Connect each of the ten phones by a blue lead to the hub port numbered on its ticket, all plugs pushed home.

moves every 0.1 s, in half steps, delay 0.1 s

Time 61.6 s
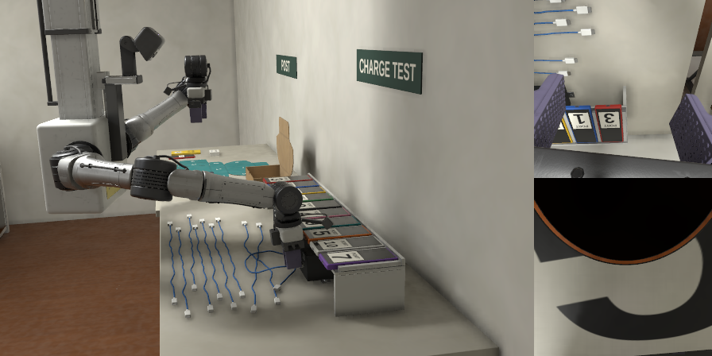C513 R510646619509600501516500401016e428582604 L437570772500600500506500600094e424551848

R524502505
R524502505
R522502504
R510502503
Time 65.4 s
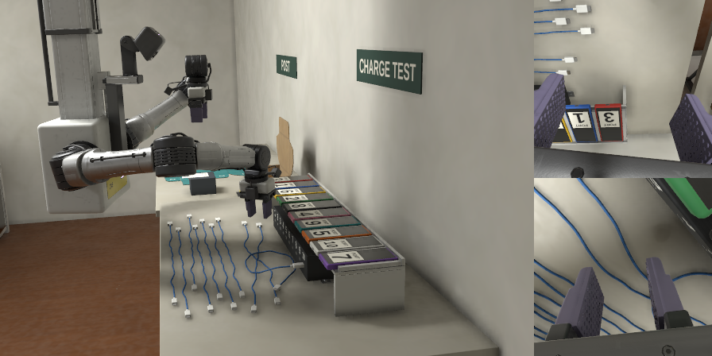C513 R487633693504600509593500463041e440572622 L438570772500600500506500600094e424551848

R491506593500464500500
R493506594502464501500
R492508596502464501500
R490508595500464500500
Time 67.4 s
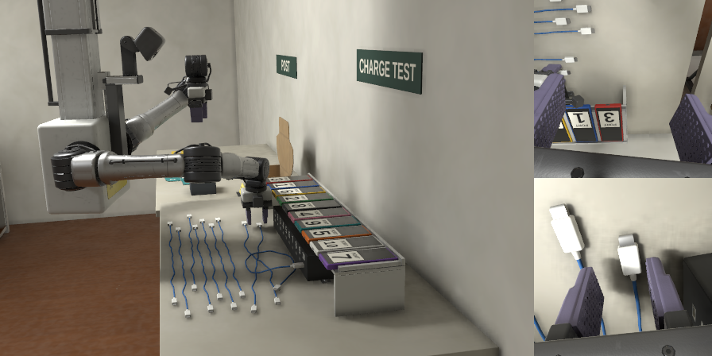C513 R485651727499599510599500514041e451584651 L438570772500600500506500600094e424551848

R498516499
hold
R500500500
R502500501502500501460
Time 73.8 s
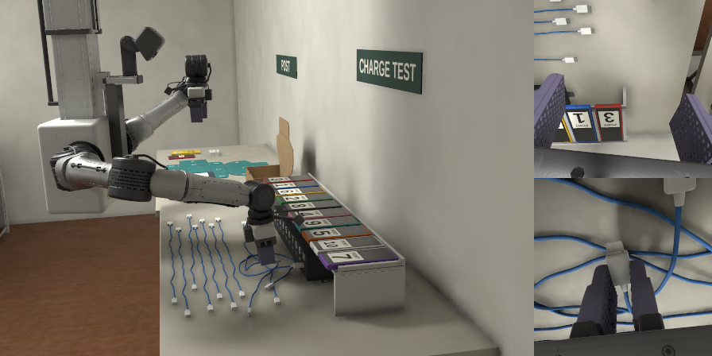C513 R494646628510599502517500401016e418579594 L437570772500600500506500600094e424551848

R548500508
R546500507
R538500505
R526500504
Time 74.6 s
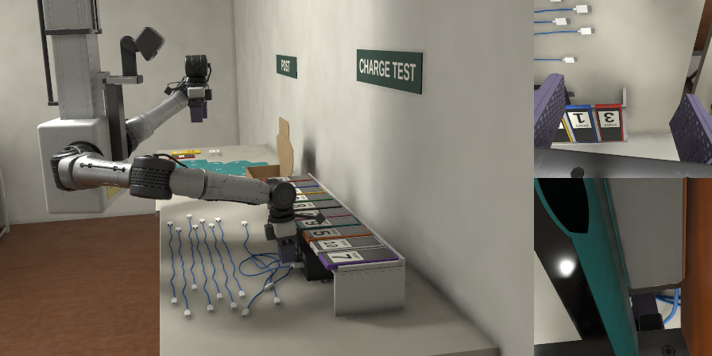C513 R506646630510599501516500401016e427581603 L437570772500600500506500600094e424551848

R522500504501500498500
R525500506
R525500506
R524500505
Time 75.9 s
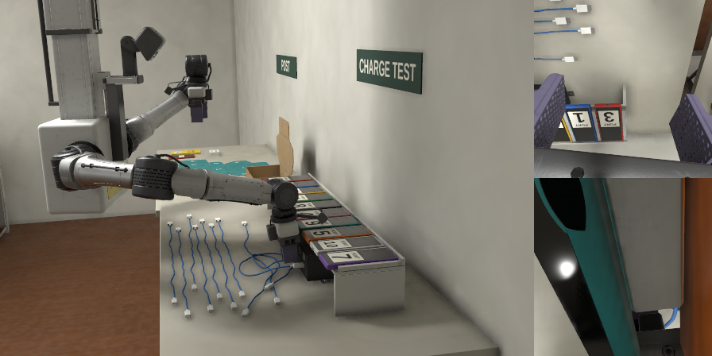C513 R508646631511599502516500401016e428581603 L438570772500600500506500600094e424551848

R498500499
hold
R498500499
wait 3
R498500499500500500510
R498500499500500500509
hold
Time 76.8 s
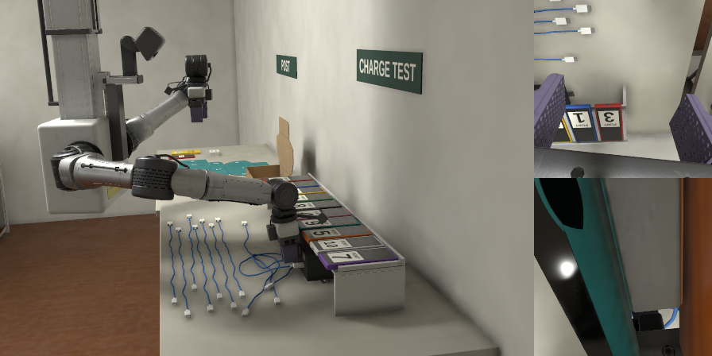C513 R508646631511599502516500401021e427581603 L438570772500600500506500600094e424551848

hold
hold
R498492499
R492480500
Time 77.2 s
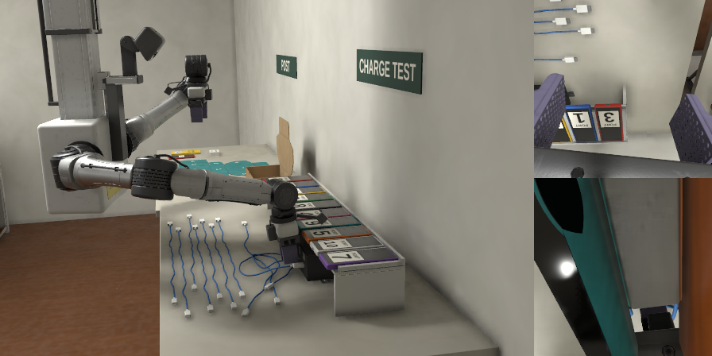C513 R507646630511599502516500401025e427581603 L438570772500600500506500600094e424551848

R483464508500496500500
R476454516500492500500
R472456538500484500500
R465468561499474502500
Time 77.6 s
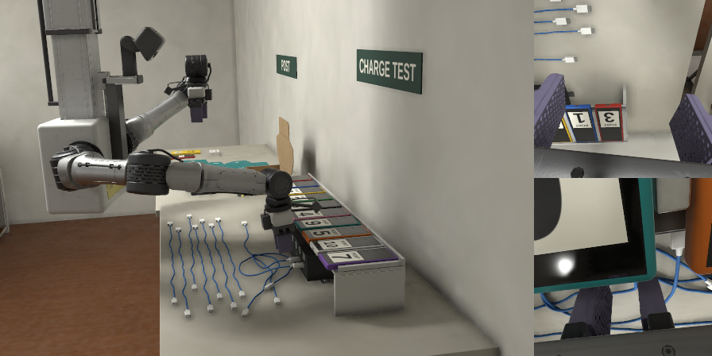C513 R503637634511599502523500403025e424577600 L438570772500600500506500600094e424551848

R463476577499466502500
R463480583500462500500
R464480585500462500500
R467484584500464500500e515482519
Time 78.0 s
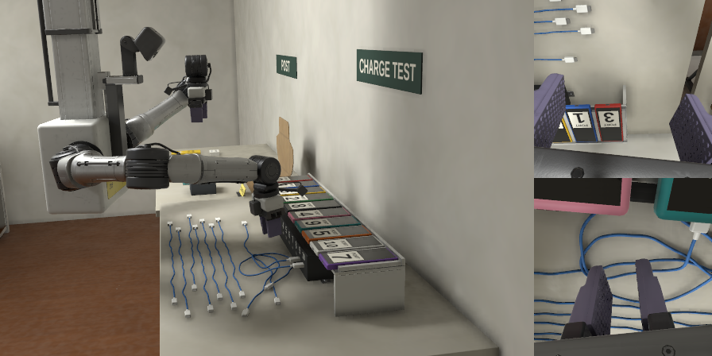C513 R494632652510599505548499412025e425574602 L438570772500600500506500600094e424551848

R469490585502464501500
R470494587501464502500
R474498588499464502500
R478500589500464500500
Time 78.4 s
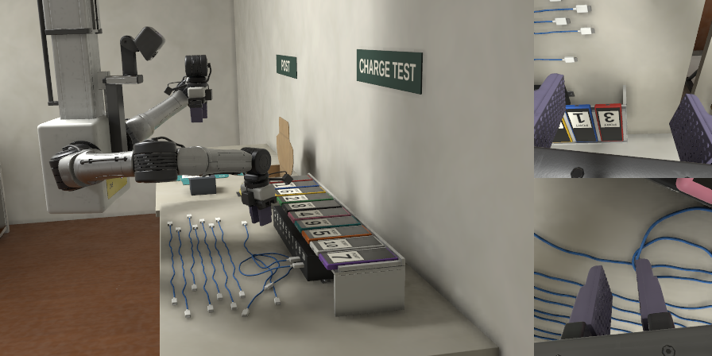C513 R488630671508599507570500428025e430572608 L438570772500600500506500600094e424551848

R479504590500464500500
R481506590500464500500e535498550
R481506590502464501500e534496554
R481506590502464501500
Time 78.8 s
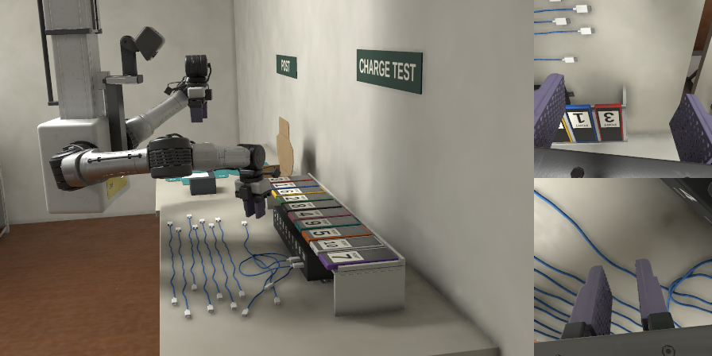C513 R484631690505599509587500450025e438571619 L438570772500600500506500600094e424551848

R481508590500464500500
R481508590500464500500
R481506590500464500500
R481506590500462500500
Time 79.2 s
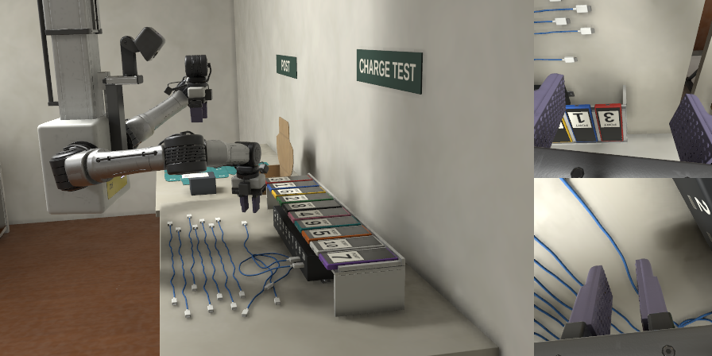C513 R480633710503599510597500476025e445573632 L438570772500600500506500600094e424551848

R481508590500462500500
R481508590502464501500
R481506584502468501500e518504572
R485506573500472500500
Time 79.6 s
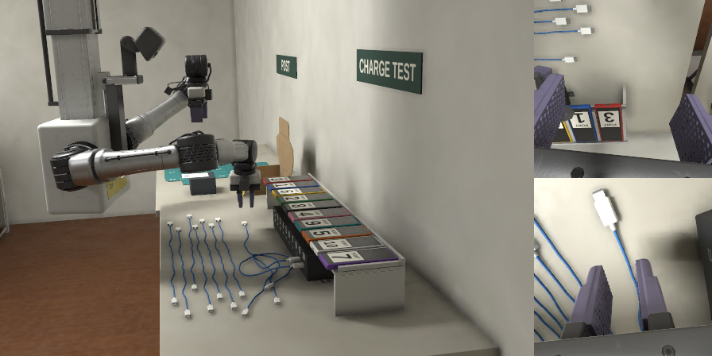C513 R476635730499599511600500503025e450575648 L438570772500600500506500600094e424551848

R490504555501478498500
R493502538500484500500
R496500520500490500500
hold
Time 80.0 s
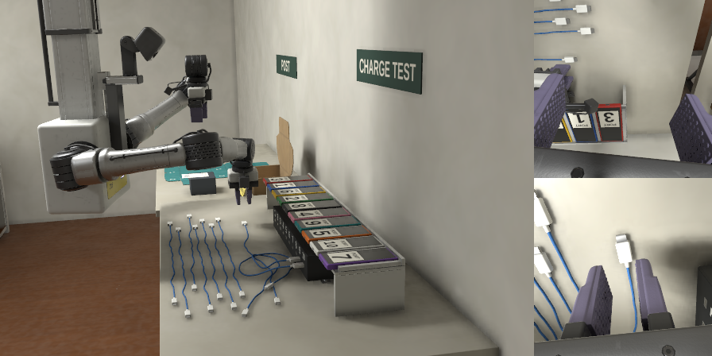C513 R474635739498599510599500516025e451576657 L438570772500600500506500600094e424551848

hold
hold
hold
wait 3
R500514494
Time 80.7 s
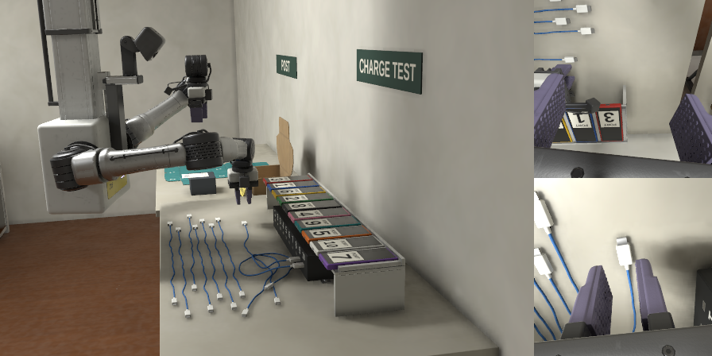C513 R474635739498599510599500516025e451576657 L438570772500600500506500600094e424551848

R500528487
R501546482
R502556478
R501552482
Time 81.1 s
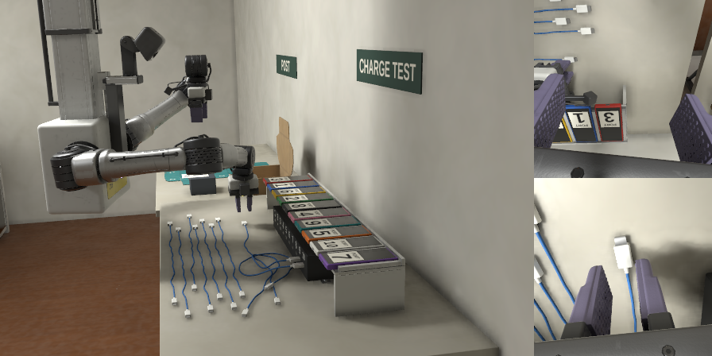C513 R474644735498599510599500516025e451581654 L438570772500600500506500600094e424551848

R502544488
R502534494
R501528498
R500516500
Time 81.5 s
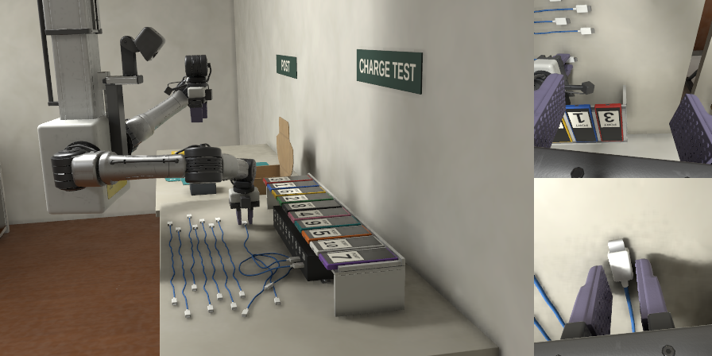C513 R474652733498599510599500516025e452585653 L438570772500600500506500600094e424551848

hold
hold
R500498500500500500475
hold
R500500500
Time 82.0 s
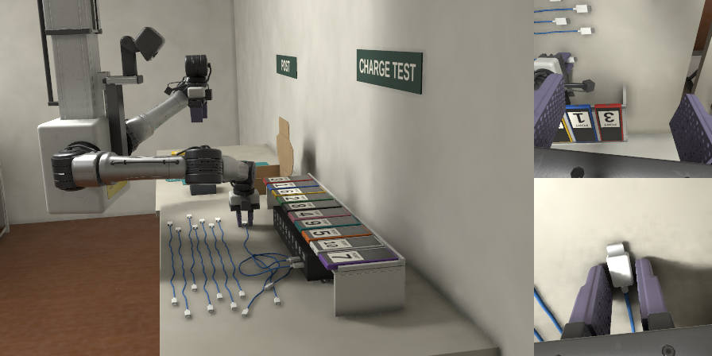C513 R474653733498599510599500516021e452586653 L438570772500600500506500600094e424551848

hold
hold
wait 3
R498488499
R497472497500502500500
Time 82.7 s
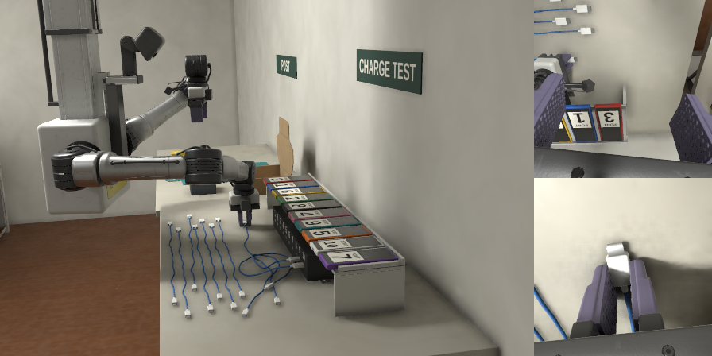C513 R474653733498599510599500516016e451585653 L438570772500600500506500600094e424551848

R497458482500508500500
R496450465500516500500
R498446445500526500500
R500446431500534500500e480456435
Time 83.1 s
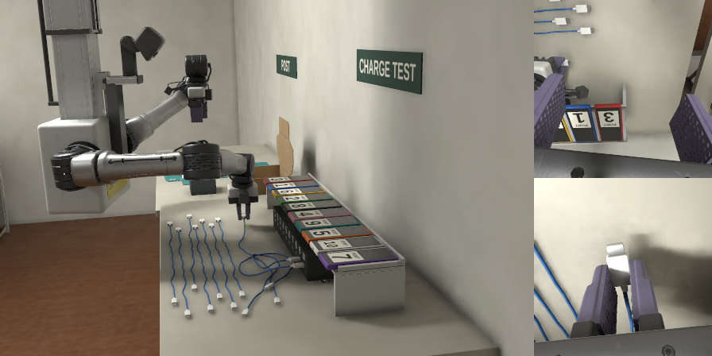C513 R473643728500599511600500507016e450579645 L438570772500600500506500600094e424551848

R500452423500538500500
R499458420499538502500
R497468420499538502500
R495476417500536500500
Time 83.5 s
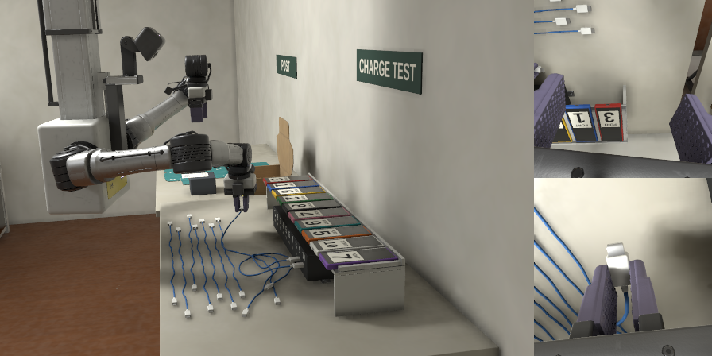C513 R473633711502599511598500479016e443572629 L438570772500600500506500600094e424552848

R494488415500536500500
R494496415499538502500
R493502412499538502500e457492435
R491506412498536499500
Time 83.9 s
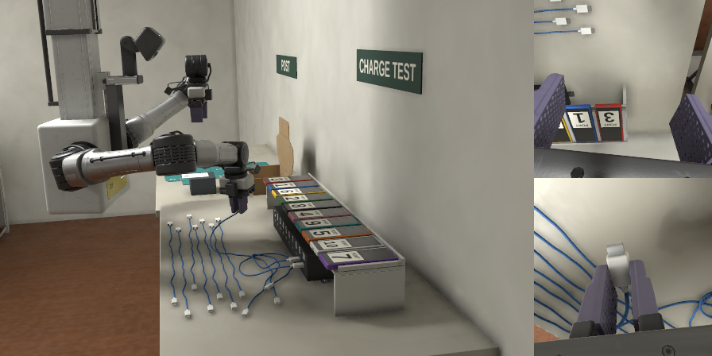C513 R472631693505599510588500452016e434570614 L438570772500600500506500600094e424551848

R491508410498536499500
R491510410500538500500
R491508410500538500500
R493510410500536500500
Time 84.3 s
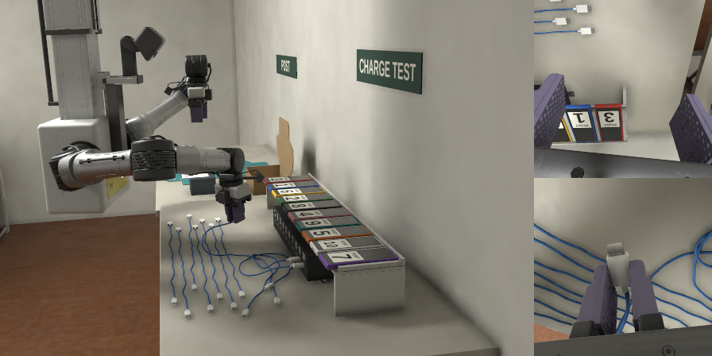C513 R470633673508599508571500430016e423572600 L438570772500600500506500600094e424551848

R500512416499536502500e452508457
R507516421499536502500e458506465
R520520425498538499500
R534528429498538499500
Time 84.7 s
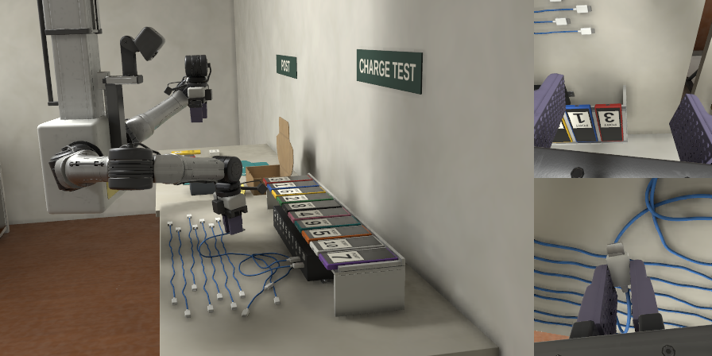C513 R471636655509599505549500413016e413574591 L438570772500600500506500600094e424551848

R545534434500536500500
R553538441500536500500
R557532454501530498500
R557526471499522498500
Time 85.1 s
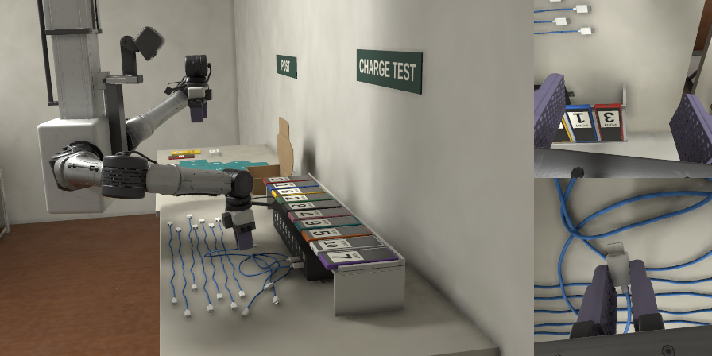C513 R481643641509600503523500403016e414578591 L438570772500600500506500600094e424551848

R547516489498512499500
R535508500
R520502504
hold
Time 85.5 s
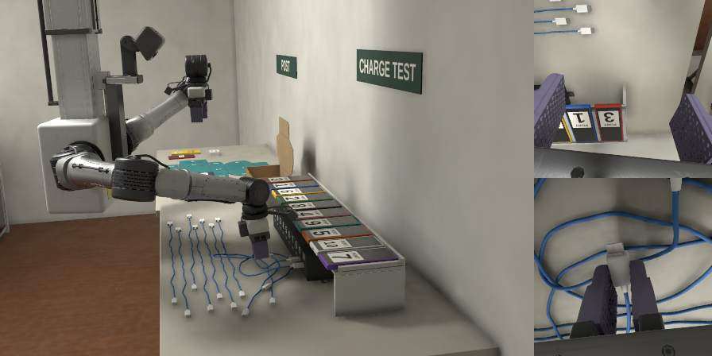C513 R490646639510599501516500401016e419580595 L438570772500600500506500600094e424551848

hold
hold
R512500503e510494509
R524500505
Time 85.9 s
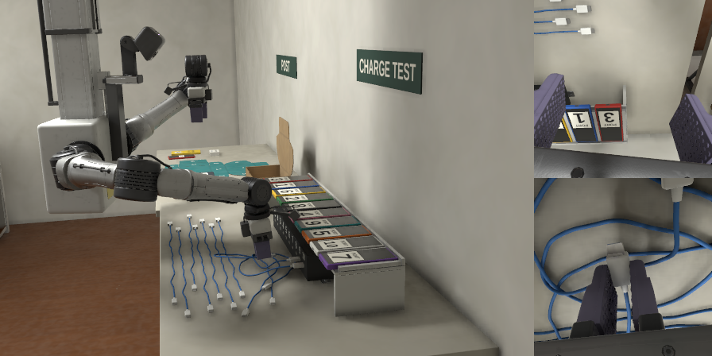C513 R490646639510599501516500401016e420579596 L438570772500600500506500600094e424551848

R538498507
R548498508
R545500509
R538500507
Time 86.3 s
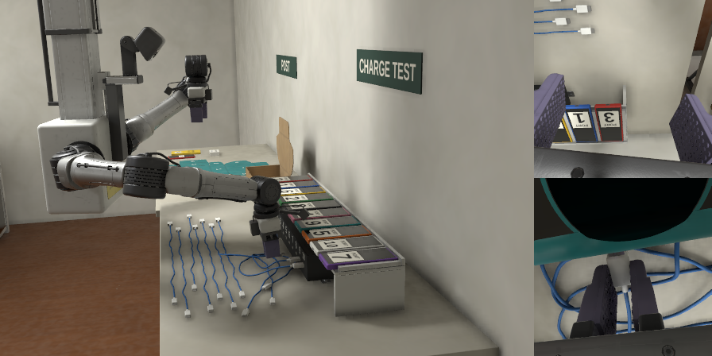C513 R499646641510600501516500401016e426580602 L438570772500600500506500600094e424551848

R528500504501500498500
R518500501
R514500502
R515500505
